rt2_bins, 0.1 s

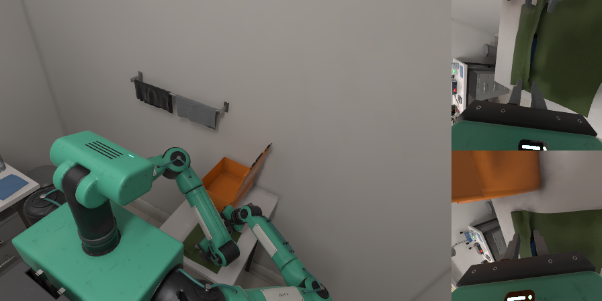R 559 -55 57, 0 67 -74, 2 -74 -67, 30. L 401 -59 57, 21 65 -73, 0 -75 -66, 20. Base. Camera -138 -368 1063, 72 33 -61, 49 -87 10

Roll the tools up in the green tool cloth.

0 128 127 131 124 128 128 181 127 127 131 124 129 128 206 128 128 128
